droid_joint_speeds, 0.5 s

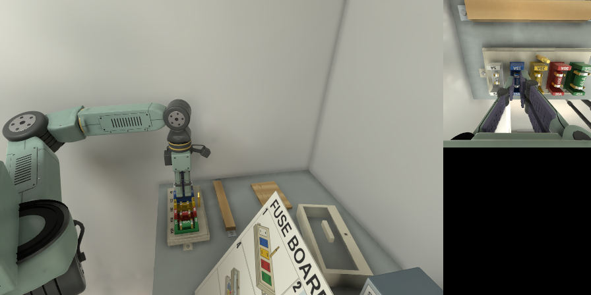R joints -91 108 74 120 67 95 -8, 575 175 63, 0 0 -100, -42 -91 0, 10. Torso joints 580. Base. Camera 317 -375 524, 52 72 -46, 81 -58 2

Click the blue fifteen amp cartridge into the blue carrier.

[0.00, 0.02, -0.02, -0.01, -0.02, 0.02, 0.01, 0.88, 0.000, 0.000, 0.000, 0.000]
